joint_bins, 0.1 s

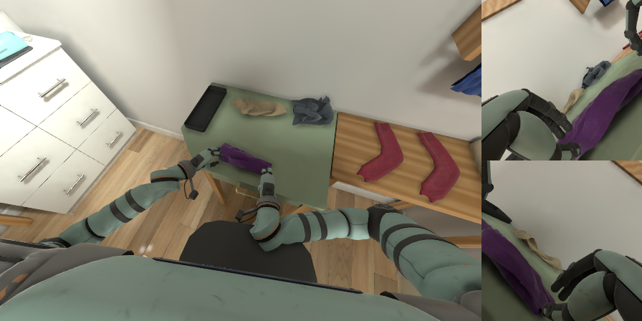R joints 40 27 -89 121 5 -130 145, 359 -31 802, 59 5 -81, 81 -8 58, 14, tips 13 26 104, 18 53 105, 3 52 105. L joints 1 45 -30 123 19 -21 32, 408 141 802, 43 -39 -81, -70 42 -58, 15, tips 13 -26 104, 18 -53 105, 4 -53 105. Torso joints 227. Base. Camera 136 11 1332, 46 8 -88, 13 -99 -2

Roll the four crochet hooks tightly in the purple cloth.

128 129 132 132 133 129 125 33 128 131 128 128 126 128 128 125 128 137 129 126 133 139 108 136 38 128 127 128 128 130 128 128 130 128 128 128 128 128
